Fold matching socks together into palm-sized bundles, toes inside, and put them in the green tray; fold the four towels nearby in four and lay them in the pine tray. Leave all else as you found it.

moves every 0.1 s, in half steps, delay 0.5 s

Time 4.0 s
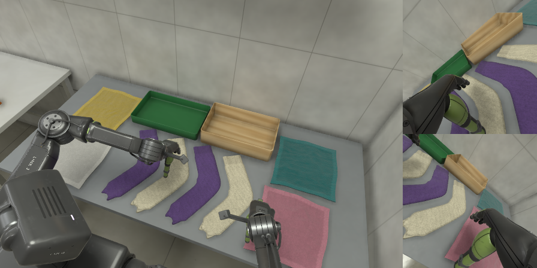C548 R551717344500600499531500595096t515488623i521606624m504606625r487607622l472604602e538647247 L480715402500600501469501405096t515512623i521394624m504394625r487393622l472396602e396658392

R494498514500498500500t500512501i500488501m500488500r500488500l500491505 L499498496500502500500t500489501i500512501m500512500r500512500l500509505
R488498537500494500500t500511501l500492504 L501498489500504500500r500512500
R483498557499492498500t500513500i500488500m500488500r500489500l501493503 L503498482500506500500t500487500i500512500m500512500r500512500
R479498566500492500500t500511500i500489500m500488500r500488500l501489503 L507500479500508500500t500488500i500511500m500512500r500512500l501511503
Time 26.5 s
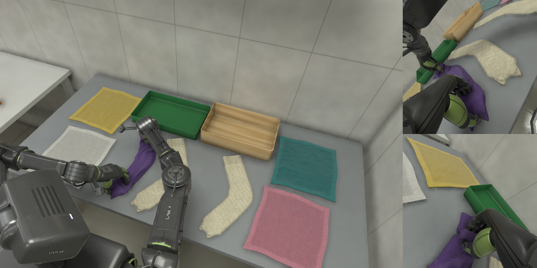C548 R446743455500600500483500599021t516528624i521563625m504565625r487561622l472562610e489689364 L426741391500600500429501429056t515489625i521419626m504418626r487417622l473415609e332692387

R501474498t500492501i500510501m500509501r500509500l499513500 Lm500500499
R501460498t500490500i500514500m500513500r500514500l500513501
R503450495t500492500r501510500l500515500
R512440492r500510500l501509499 Li500499500
R527436486t500498500m500502500r500507500
R547438476 Lm500499501
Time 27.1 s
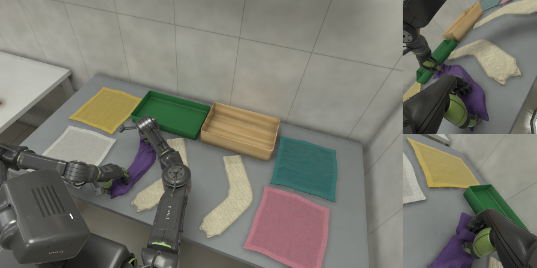C548 R446742455500600500483500599023t515526624i521564625m504565625r487559622l472561610e489688364 L426741391500600500429500429056t515489625i521418625m504418626r487417622l473415609e332692387

R562446468e570466482
R576458460
R582474454
R586484453 Lm499500500
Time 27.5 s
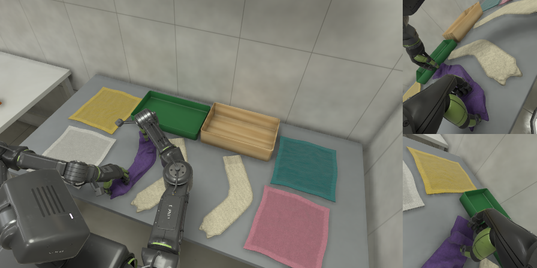C548 R446732454500600500483500599045t515517625i521577625m504577625r488573622l472578610e490683364 L426741390500600500429500430056t515489625i521418625m504418625r487417622l473415609e332692387

R588486452
R588486450
R586490451e571496449
R586492451e567496443
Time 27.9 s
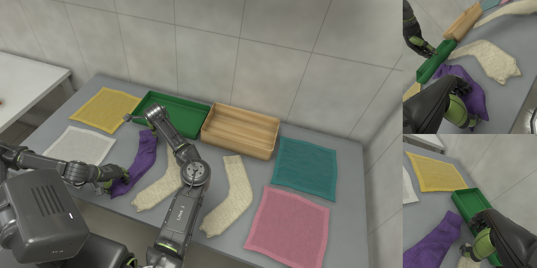C548 R459721448500600500484500599046t515516625i521577625m504578625r487578622l473580609e506676360 L426741390500600500429500430057t515489625i521417625m504417625r487417622l473415609e332692387

R584492451e561502443 Lm500499501
R581492454e553506445
R573494456e545504448
R568496460500498500500 Li500499501m501499500
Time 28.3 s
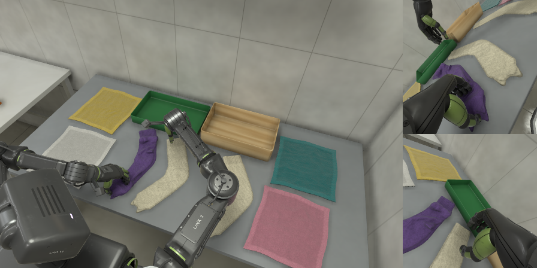C548 R478718438500600500484500599046t515516625i521577625m504578625r487578622l473580609e525677350 L426741390500600500429500430057t515489625i521417625m503417625r487417622l473415609e332692387

R562498464
R557498467
R551498469
R544498473 L499500498m500499500
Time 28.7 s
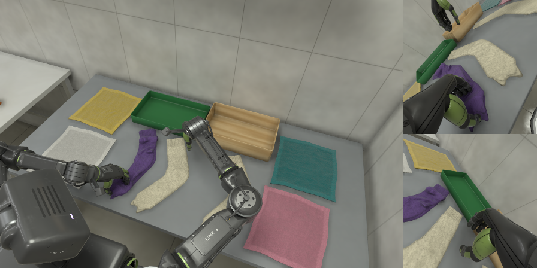C548 R497716428500600500484500599046t515516625i521577625m504578625r487578622l473580609e538677337 L426741390500600500429500430057t515489625i521417625m503417626r487417622l473415609e332692387

R538498474
R531498479 Li500500499
R526496482
R516496489
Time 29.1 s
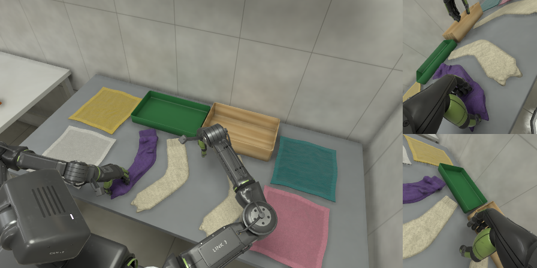C548 R511716420500600501483499599046t515516625i521577625m504578625r487578622l473580609e546678327 L426741390500600500429500429057t515489625i521417626m504417625r487417622l473415609e332692387

hold
hold
hold
hold
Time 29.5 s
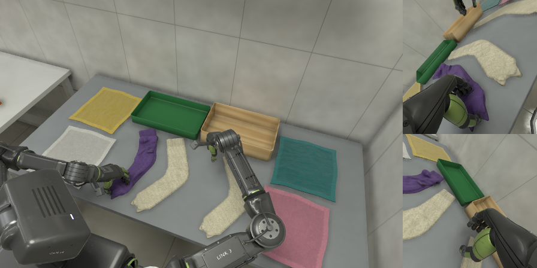C548 R520716415500600500483500598046t515516625i521577625m504578625r487578622l473580609e550679320 L426741390500600500429500429057t515489625i521417626m504417625r487417622l473415609e332692387

Li500501500
R498498501
hold
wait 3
Lm499500500
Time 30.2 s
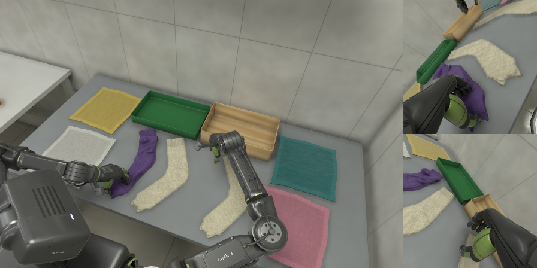C548 R522716413500600500483500598046t515516625i521577625m504578625r487578622l473580609e551680318 L426741390500600500429500429057t515489625i521417625m504417625r487417622l473415609e332692387

hold
L499502498501500498500
L500504500507500494500
L499504498507500494500m501500500
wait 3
Lt500496499i500505500m500505500r500505500l500506500
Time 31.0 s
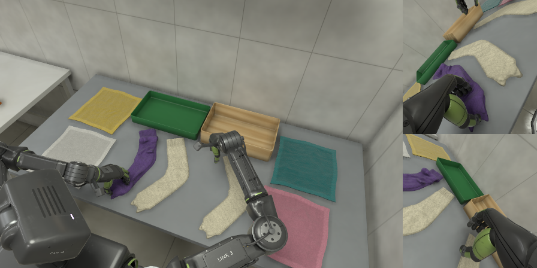C548 R522716414500600500483500598046t515516625i521577625m504578625r487578622l473580609e551680318 L426742390502600501429502430057t515489625i521417625m503417625r487417622l473415609e332692387

hold
Lt500496500i500505500r500505500l500506500
Lt500495500i500505500m500504500r500505500l500506500
Li500505500m500504500r500505500l500506500
Lt500496500i500505500m500504500r500505500l500506500
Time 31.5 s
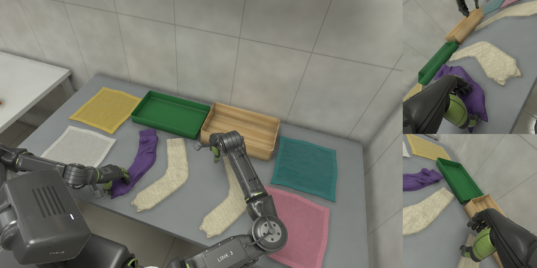C548 R522716414500600500483500599046t515516625i521577625m504578625r487578622l473580609e551680319 L426742390504600503429505430057t515489625i521418625m504418625r487417622l473415609e331693386

Lt500496500i500505500m500504500r500505500l500505500
Lt500496500i500505500m500504500r500505500l500505500
Lt500496500i500505500m500504500r500505500l500505500
Lt500496500i500505500m500504500r500505500l500505500
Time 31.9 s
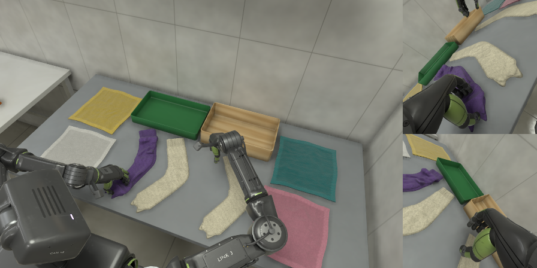C548 R522716414500600500483500598046t515516625i521577625m504578625r487578622l473580609e551680319 L427742390504600504429505430046t515484624i521423625m504423625r487423622l473423609e331693386

Lt500496500i500505500m500504501r500505500l500505500
Lt500496500i500505500m500504501r500505500l500505500
Lt500496500i500505500m500504500r500505500l500505500
Lt500495500i500505500m500505500r500505500l500505500
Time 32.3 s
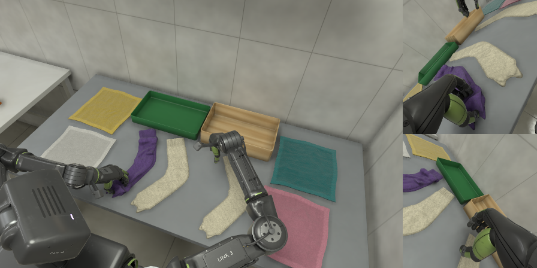C548 R522716414500600500483500598046t515516625i521577625m504578625r487578622l473580609e551680318 L427742390504600504429505430037t515480624i521428625m504428625r487430622l472430609e331693386

Lt500495500i500506500m500505500r500505500l500505500
Lt500495500i500506500m500504500r500505500l500505500
Lt500495500i500506500m500505500r500505500l500505500
Lt500495500i500506500m500505500r500505500l500505500
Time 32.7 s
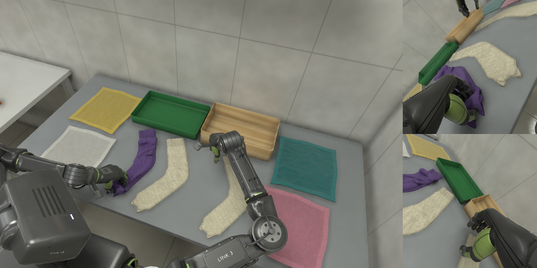C548 R522716414500600500483500598046t515516625i521577625m504578625r487578622l473580609e551680318 L427742391504600504429506430028t515476624i521433626m504432625r487436622l472436609e331693386

Lt500495500i500507499r500506500l500505500
Lt500494500i500507499m500505500r500506500l500505500
Lt500494499i500507499m500505500r500506500l501505500
Lt500493499r500506500
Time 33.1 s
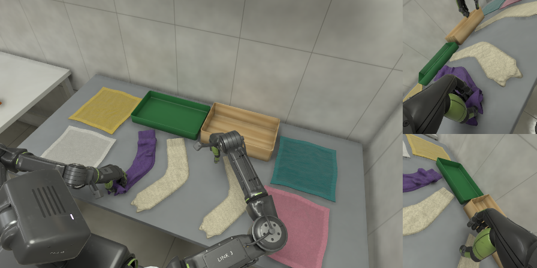C548 R522716414500600500483500599046t515516625i521577625m504578625r487578622l473580609e551680318 L427742391504600504429506430017t515471624i521439626m504438625r487442622l472442609e331693386

Lt500492499i500501499m500505500
L498504499t501497499m500505500l500501500
Lm500506500
Lt501490498i499505499m500502499r500499499l500499500
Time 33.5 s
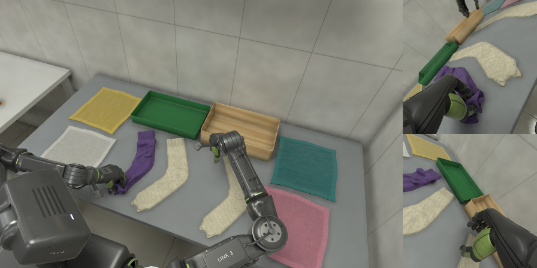C548 R522716414500600500483500598046t515516625i521577625m504578625r487578622l473580609e551680318 L427742391504600504429506430008t515467625i521444626m504443625r487448622l472448609e331693386

Lt502476492i499512496m500504497
Lt504465485i498517493m501507495
Lt505462482i498520491m501509495
Lr501501500
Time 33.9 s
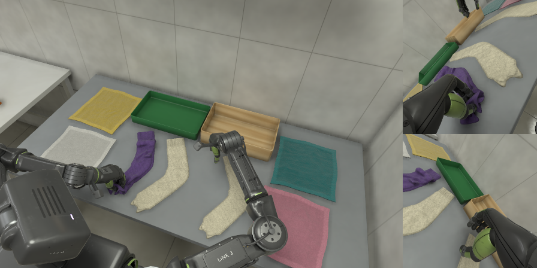C548 R522716414500600500483500598046t515516625i521577625m504578625r487578622l473580609e551680318 L427741391504600504429506430006t514466625i521444626m504447626r487453622l473451609e331693386

Ll500501500
Li497519491
hold
hold
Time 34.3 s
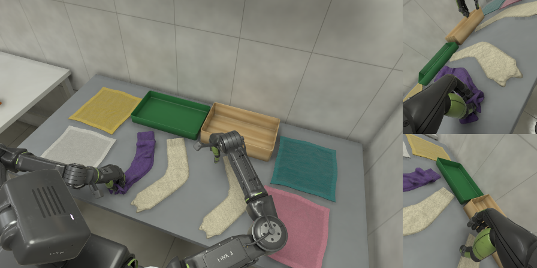C548 R522716414500600500483500598046t515516625i521577625m504578625r487578622l473580609e551680319 L427741390504600504429506430003t513464625i519446626m504446625r487452621l473450609e331693386

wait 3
L501492502499498502500
L504478505499496502500
L507466510499492502500
L510458514497490503500
L512456520495490504500
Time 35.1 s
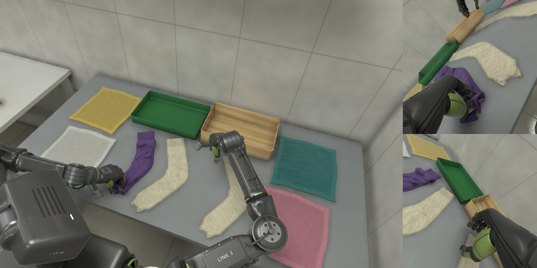C548 R522716414500600500483500598046t515516625i521577625m504578625r487578622l473580609e551680319 L427741391504600504429505430002t514463625i522446626m505446626r488452622l473451609e331693386

L515456523495490505500
L516460527493486506500
L518464532491482507500
L517468537490480507500
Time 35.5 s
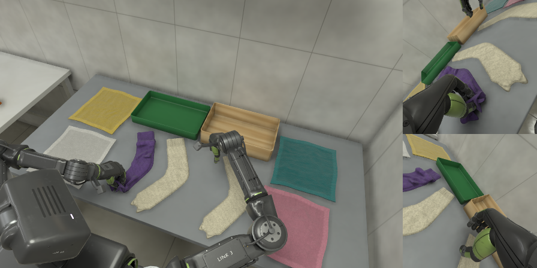C548 R522716414500600500483500598046t515516625i521577625m504578625r487578622l473580609e551680319 L428737392502600502432503427003t514463625i522446626m505445626r488452622l473451609e333691387

L517470539491482507500
L517476537491484507500
L516482533493486504500
L510488520497492503500
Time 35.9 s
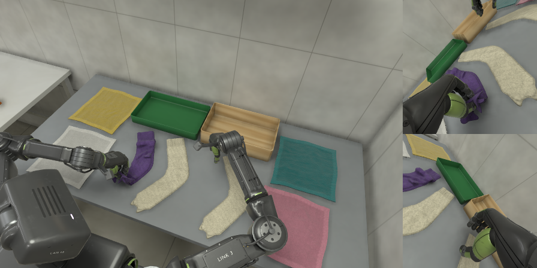C548 R522716414500600500483500599046t515516625i521577625m504578625r487578622l473580609e551680318 L431728398498600497440497420002t514463625i522446626m505445626r488452622l473451609e340685391

hold
L498498499
hold
hold
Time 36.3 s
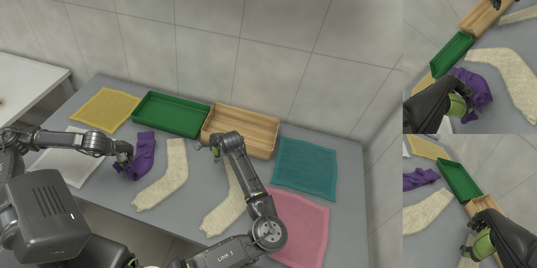C548 R522716414500600500483500598046t515516625i521577625m504578625r487578622l473580609e551680318 L435722406494599489451488414002t514463625i522446626m505445626r488452622l473451609e348681395

hold
L498498501
L496500501
hold
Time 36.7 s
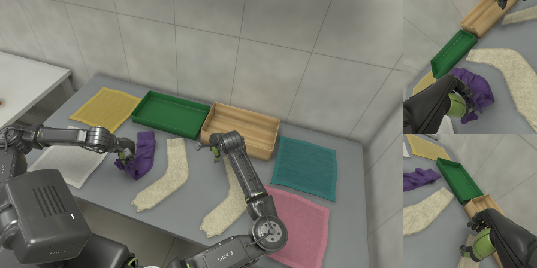C548 R522716414500600500483500598046t515516625i521577625m504578625r487578622l473580609e551680318 L436721407493599488453486413002t514463625i522447626m505445626r488452622l473451609e351680395

hold
hold
hold
L505498517496492501500
L511498538492486502500
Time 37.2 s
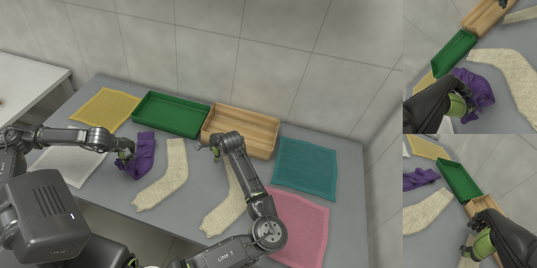C548 R522716414500600500483500599046t515516625i521577625m504578625r487578622l473580609e551680318 L435722408493599488453487413002t514463625i522447626m505445626r488452622l473451609e350680395

L514500548490484503500
L514502548490482503500
L514504548491482505500
L513504546491482505500
L513504546492482502500
L512506549492482502500
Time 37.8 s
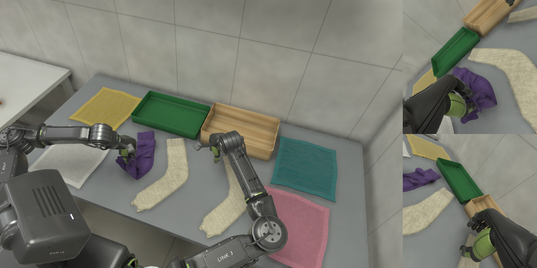C548 R522716414500600500483500598046t515516625i521577625m504578625r487578622l473580609e551680318 L437722412493599485458484411002t514463625i522447626m505445626r488451622l473451609e353680396

L509512547494484502500
L508518543494486502500
L506522542494488502500
L503526541496488501500
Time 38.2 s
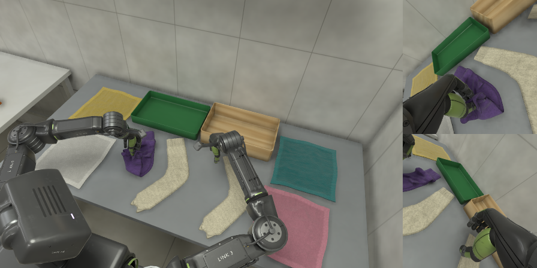C548 R522716414500600500483500598046t515516625i521577625m504578625r487578622l473580609e551680318 L440723422493597476471475408002t513463625i522447626m505445626r488451622l473451609e361680398

L502528535498490501500
L501528531500490500500
L501526525502492499500
L499524519504494499500
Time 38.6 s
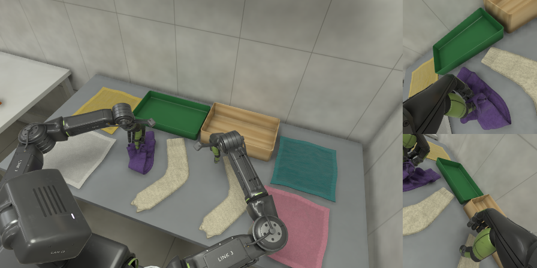C548 R522716414500600500483500599046t515516625i521577625m504578625r487578622l473580609e551680318 L443725433494595470482469406002t513463625i522447625m505445626r488451622l473451609e368681399

L498520513
L498516509504498499500
L497508505
hold
